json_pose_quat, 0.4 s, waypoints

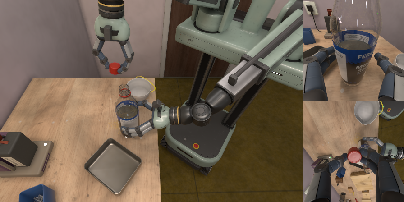R 605 -252 1146, 13 -3 -99, -49 87 -9, 25, tips 0 -21 145, 12 22 146, -12 21 146. L 640 -177 976, 47 -84 -26, -87 -49 0, 97, tips 0 62 146, 12 -52 147, -12 -52 147. Camera 866 74 1473, -52 -36 -77, -60 80 2
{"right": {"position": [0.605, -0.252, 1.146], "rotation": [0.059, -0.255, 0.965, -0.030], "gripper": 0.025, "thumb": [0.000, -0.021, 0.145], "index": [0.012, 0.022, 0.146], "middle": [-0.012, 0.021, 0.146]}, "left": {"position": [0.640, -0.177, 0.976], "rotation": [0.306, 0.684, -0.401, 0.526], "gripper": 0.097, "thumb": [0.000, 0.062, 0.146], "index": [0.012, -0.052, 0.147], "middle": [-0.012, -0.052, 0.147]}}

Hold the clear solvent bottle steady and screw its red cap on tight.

{"right": {"position": [0.627, -0.198, 1.167], "rotation": [0.082, -0.360, 0.928, -0.037], "gripper": 0.011, "thumb": [0.000, 0.001, 0.135], "index": [0.012, 0.003, 0.140], "middle": [-0.012, 0.003, 0.139]}, "left": {"gripper": 0.090, "index": [0.012, -0.044, 0.147], "middle": [-0.012, -0.044, 0.147]}}
